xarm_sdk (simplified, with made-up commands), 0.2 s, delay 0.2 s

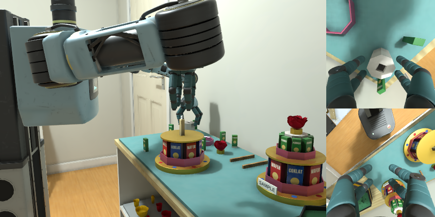R 354 -92 277, 0 0 -100, 36 93 0, 35, tips 19 -26 131, 19 25 131, -19 26 131, -19 -26 131. L 525 542 73, 0 0 -100, -79 61 0, 66, tips 19 41 131, 19 -41 131, -19 -41 131, -19 41 131. Base. Camera 195 -814 398, 14 97 -18, 99 -15 -2
right.set_servo_cartesian([354.4, -91.9, 277.0, 179.9, 0.1, 158.7])
right.set_gripper_position(264)
right.move_thumb(18.5, -25.5, 130.9)
right.move_index(18.6, 25.4, 130.6)
right.move_middle(-18.6, 25.8, 131.3)
right.move_ring(-18.6, -25.8, 131.3)
left.set_servo_cartesian([525.4, 541.6, 72.7, 179.9, 0.1, -127.5])
left.set_gripper_position(499)
left.move_thumb(18.9, 40.9, 131.2)
left.move_index(18.6, -40.8, 130.8)
left.move_middle(-18.6, -40.8, 131.0)
left.move_ring(-18.6, 40.9, 131.3)
base.move(0.0, 0.0, 0.0)

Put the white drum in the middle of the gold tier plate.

right.set_servo_cartesian([354.1, -92.0, 277.0, 179.9, 0.1, 158.7])
right.set_gripper_position(265)
right.move_thumb(18.5, -25.0, 131.2)
right.move_index(18.6, 25.4, 131.1)
right.move_middle(-18.6, 25.6, 131.4)
right.move_ring(-18.6, -24.8, 130.8)
left.set_servo_cartesian([525.0, 541.0, 66.7, 179.9, 0.2, -127.5])
left.set_gripper_position(340)
left.move_thumb(18.9, 32.4, 131.3)
left.move_index(18.6, -31.1, 130.9)
left.move_middle(-18.6, -31.2, 131.1)
left.move_ring(-18.6, 31.3, 131.4)
base.move(0.0, 0.1, 0.0)
